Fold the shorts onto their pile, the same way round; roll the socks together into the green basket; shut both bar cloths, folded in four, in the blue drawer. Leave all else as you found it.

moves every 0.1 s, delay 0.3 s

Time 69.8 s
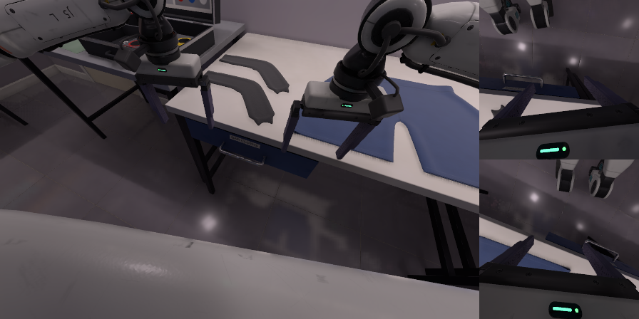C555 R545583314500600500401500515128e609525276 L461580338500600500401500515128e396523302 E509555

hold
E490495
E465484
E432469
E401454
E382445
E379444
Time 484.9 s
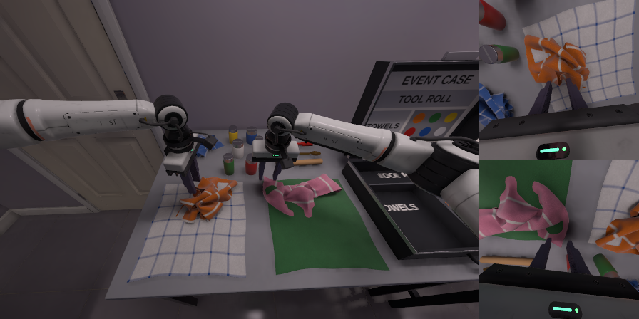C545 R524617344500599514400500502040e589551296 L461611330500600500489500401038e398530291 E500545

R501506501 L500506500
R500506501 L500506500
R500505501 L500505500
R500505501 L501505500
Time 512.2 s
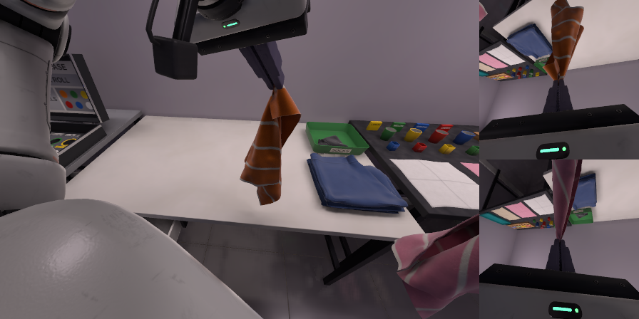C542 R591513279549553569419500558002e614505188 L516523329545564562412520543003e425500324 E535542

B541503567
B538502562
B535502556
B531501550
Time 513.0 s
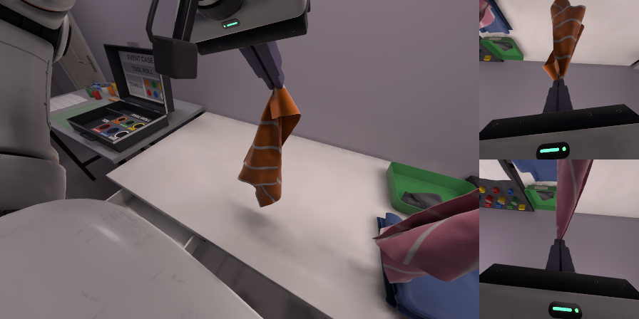C542 R591513279549553569419500558002e615505190 L516523329545564562412520543003e424500324 E535542

L501500499 B509500514
R500500498 B504500507
L500499499
hold
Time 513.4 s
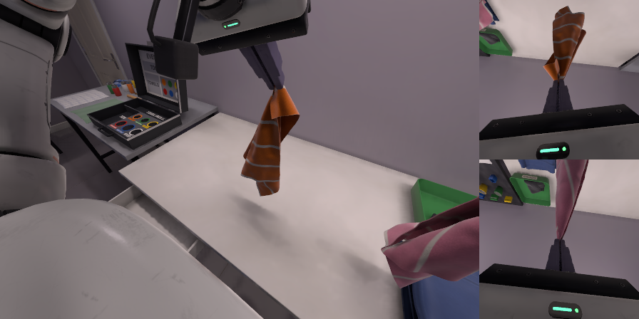C542 R591513278549553569419500558002e616505192 L516523329545564562412520543003e424500324 E535542

hold
hold
hold
hold
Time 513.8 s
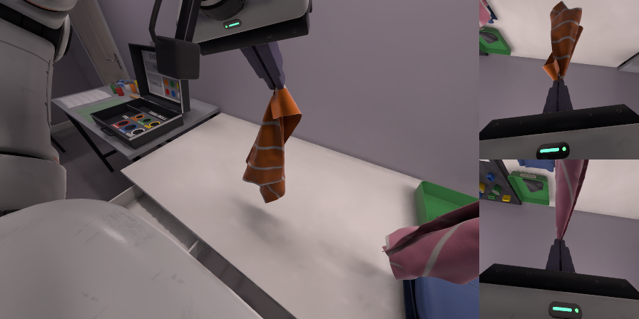C542 R591513278549553569419500558002e616505193 L516523329545564562412520543003e424500324 E535542

E498500
E482499
E453497
E420495
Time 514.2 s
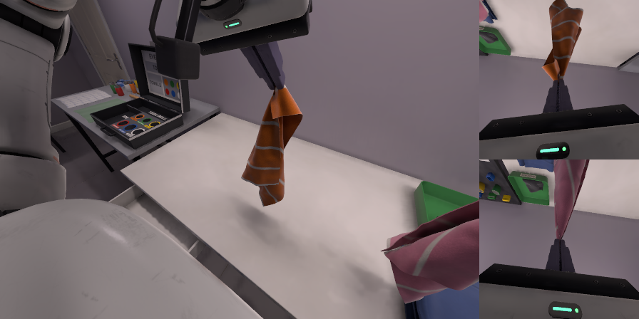C542 R591513278549553569419500558002e616505193 L516523329545564562412520543003e424500324 E535542

E398494
E394494
E409495
E441497
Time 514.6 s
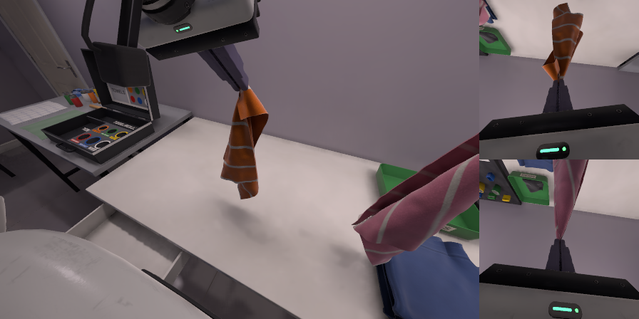C541 R574513302528553580406500533002e622505227 L488523330526564572403520517003e401500299 E519541

hold
hold
hold
hold
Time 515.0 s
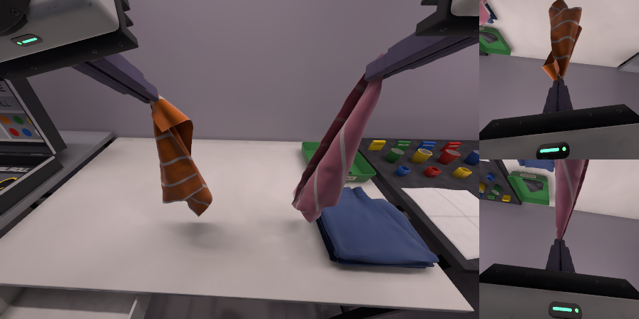C540 R548513321502553585400500502002e617506265 L457523322502564577403520486003e384500265 E501540

hold
hold
hold
hold
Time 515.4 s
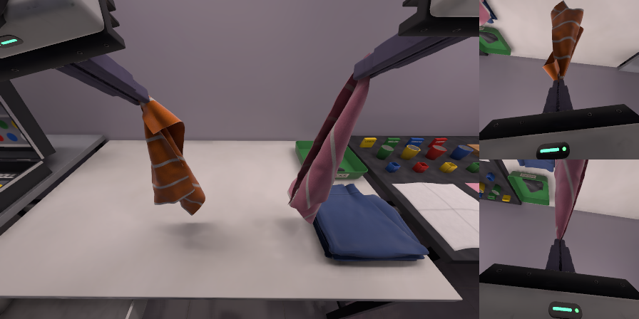C540 R547513322501553585400500501002e616506266 L456523321501564577403520485003e383501264 E500540

hold
hold
hold
hold
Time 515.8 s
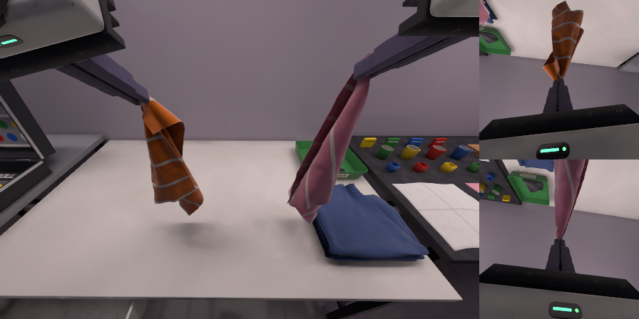C540 R547513322501553585400500501002e616506266 L456523321501564577403520485003e383501264 E500540

hold
hold
hold
hold
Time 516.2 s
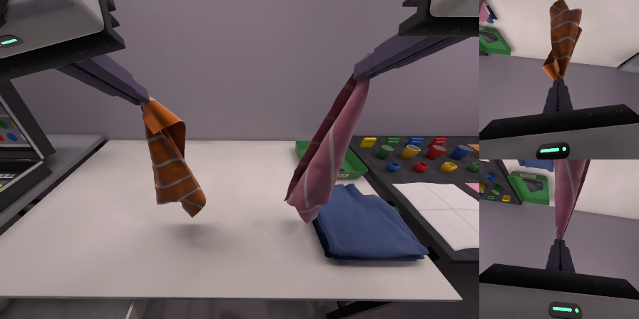C540 R547513322501553585400500501002e616506266 L456523321501564577403520485003e383501264 E500540

hold
hold
hold
hold
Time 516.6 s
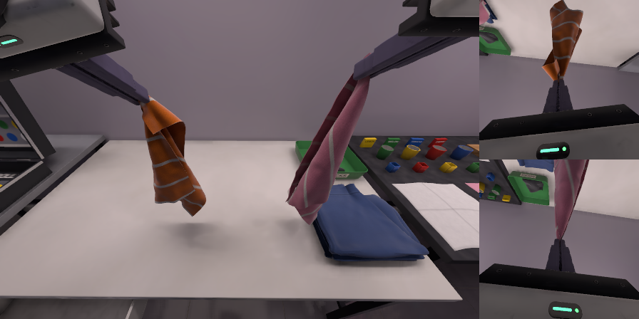C540 R547513322501553585400500501002e616506266 L456523321501564577403520485003e383501264 E500540

hold
hold
hold
hold
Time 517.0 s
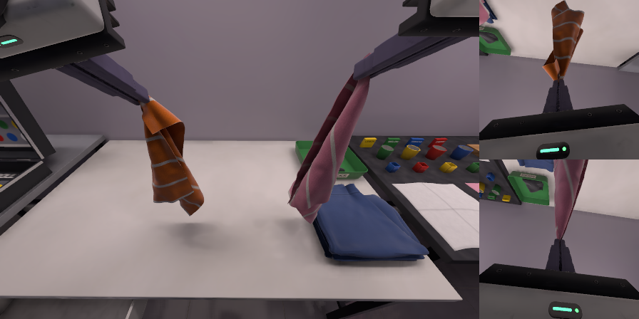C540 R547513322501553585400500501002e616506266 L456523321501564577403520485003e383500264 E500540

hold
hold
hold
hold
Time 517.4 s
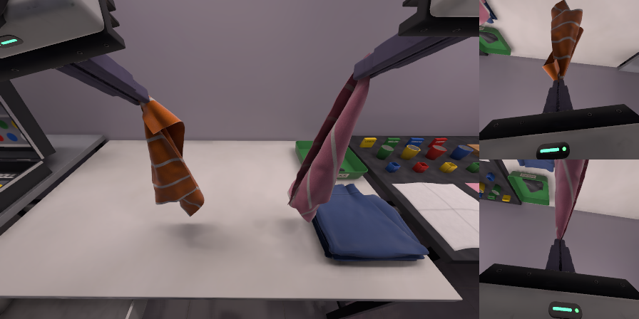C540 R547513322501553585400500501002e616506266 L456523321501564577403520485003e383500264 E500540

hold
hold
hold
hold
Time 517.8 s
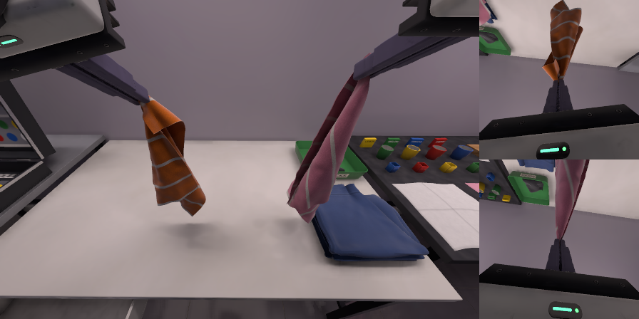C540 R547513322501553585400500501002e616506266 L456523321501564577403520485003e383500264 E500540

hold
hold
hold
hold
